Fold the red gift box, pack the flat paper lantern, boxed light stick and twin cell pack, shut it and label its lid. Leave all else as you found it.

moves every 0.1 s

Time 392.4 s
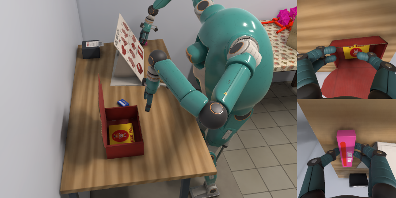C538 R487716694463593493519500402031t500476645i512524646m488524646e560611685 L499684483482598507495506400045t500532629i512470631m488469630e553648422

R506474502
R511465501
R516456501
R519450501500500498500e538483496
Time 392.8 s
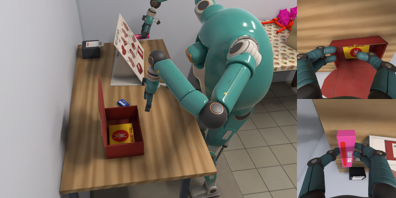C538 R491701695463593493519500402031t500476645i512524646m488524646e571603684 L499684483482598507495506400045t500532629i512470631m488469630e553648422

R520446499500500496500
R519447494501498494500
R516451487502496492500
R512459476502493492500
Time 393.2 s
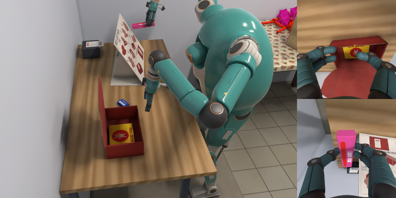C538 R500679692471595494522501402031t500476645i512524646m488524646e585597681 L499684483482598507495506400045t500532629i512470631m488469630e553648422

R508470463501489493500
R505479453501486494500
R502485445501483495500
R501489442502482495500
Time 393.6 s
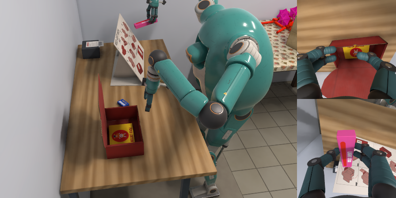C538 R503668673481598492541501409031t500476645i512524646m488524646e587595680 L499684483482598507495506400045t500532629i512470631m488469630e553648422

R500491440502482496500
R499493440501482496500
R498495441500482497500
R496498440499481498500
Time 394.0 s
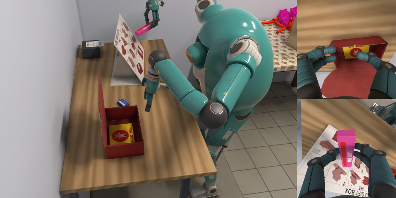C538 R503665647489599491564501424031t500476645i512524646m488524646e577597682 L499684483482598507495506400045t500532629i512470631m488469630e553648422

R494501440499481499500
R493503440500482500500
R493503440499482500500
R493503440499481500500
